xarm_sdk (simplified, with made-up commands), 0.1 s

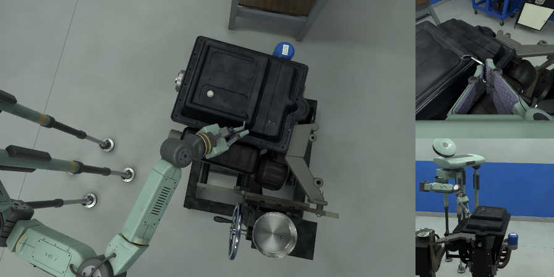R 394 730 1017, 15 80 -58, 98 -18 -1, 4. Camera 476 552 1885, -14 9 -99, 56 83 0
arm.set_servo_cartesian([393.8, 729.9, 1016.9, -179.3, -54.4, 78.8])
arm.set_gripper_position(28)

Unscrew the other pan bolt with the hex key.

arm.set_servo_cartesian([396.0, 729.7, 1016.9, -179.3, -54.5, 94.3])
arm.set_gripper_position(0)
